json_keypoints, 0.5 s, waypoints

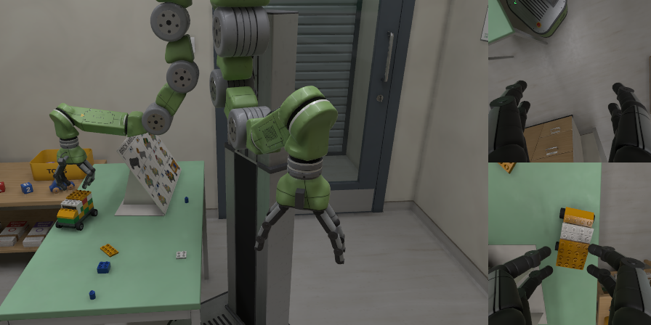R 405 -385 863, 1 0 -100, 85 -53 1, 54, tips 18 -34 139, 18 36 145, -18 36 145, -18 -36 144. L 178 555 1067, 0 0 -100, -65 76 0, 126, tips 18 74 147, 18 -74 147, -18 -74 147, -18 74 147. Base. Camera 611 1027 1507, -50 -77 -40, -84 55 0
{"right": {"points": [404.2, -385.0, 982.9, 374.0, -365.4, 862.6, 436.8, -404.6, 863.2], "thumb": [18.4, -34.2, 139.3], "index": [18.4, 35.8, 144.7], "middle": [-18.4, 35.9, 144.8], "ring": [-18.4, -35.8, 144.1]}, "left": {"points": [178.6, 554.1, 1186.6, 130.6, 609.9, 1066.9, 226.1, 499.4, 1066.3], "thumb": [18.4, 74.0, 146.6], "index": [18.4, -74.1, 146.5], "middle": [-18.4, -74.1, 146.5], "ring": [-18.4, 74.1, 146.5]}, "base": [0.0, 0.0, 0.000]}

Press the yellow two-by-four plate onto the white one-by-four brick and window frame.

{"right": {"points": [410.3, -305.2, 972.9, 377.6, -308.7, 852.9, 442.8, -300.4, 852.9], "thumb": [18.3, -38.1, 142.5], "index": [18.4, 36.5, 141.5], "middle": [-18.4, 36.6, 141.5], "ring": [-18.4, -36.4, 140.8]}, "left": {"points": [179.1, 553.9, 1186.3, 131.2, 609.6, 1066.6, 226.7, 499.0, 1066.1]}, "base": [-0.4, 0.3, 0.000]}
